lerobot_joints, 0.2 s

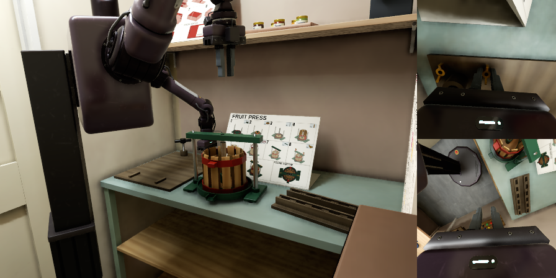R joints 158 39 -115 127 -77 53 75, 333 -141 481, 0 0 -100, 99 12 0, 20. L joints 80 44 -124 55 -51 16 47, 534 435 29, 0 0 -100, -88 -47 0, 18. Torso joints 851. Base. Camera -75 -865 495, 42 88 -23, 90 -44 -5
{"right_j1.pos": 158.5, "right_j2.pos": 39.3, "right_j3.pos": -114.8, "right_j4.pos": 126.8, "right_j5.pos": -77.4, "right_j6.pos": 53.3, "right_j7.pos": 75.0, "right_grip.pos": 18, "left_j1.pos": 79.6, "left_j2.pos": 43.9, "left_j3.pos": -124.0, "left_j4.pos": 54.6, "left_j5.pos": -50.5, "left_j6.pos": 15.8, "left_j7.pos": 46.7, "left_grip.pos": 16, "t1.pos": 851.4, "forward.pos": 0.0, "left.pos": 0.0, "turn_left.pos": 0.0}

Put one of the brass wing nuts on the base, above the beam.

{"right_j1.pos": 158.6, "right_j2.pos": 39.4, "right_j3.pos": -114.7, "right_j4.pos": 126.9, "right_j5.pos": -77.4, "right_j6.pos": 53.4, "right_j7.pos": 75.2, "right_grip.pos": 18, "left_j1.pos": 84.0, "left_j2.pos": 49.0, "left_j3.pos": -123.3, "left_j4.pos": 62.9, "left_j5.pos": -53.5, "left_j6.pos": 12.5, "left_j7.pos": 47.2, "left_grip.pos": 0, "t1.pos": 851.5, "forward.pos": 0.0, "left.pos": -0.1, "turn_left.pos": 0.0}
